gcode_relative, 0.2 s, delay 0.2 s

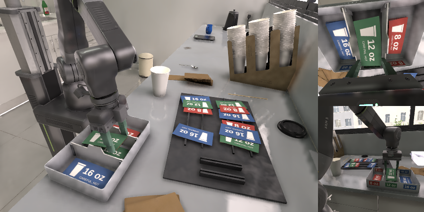R 417 -289 74, 16 0 -99, 6 100 1, 62. Base. Camera 630 -626 448, -22 80 -55, 96 29 4

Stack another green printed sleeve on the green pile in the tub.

G91 G1 X-0.4 Y0.0 Z-9.7 A-0.5 B-0.8 C-0.5 S59.6
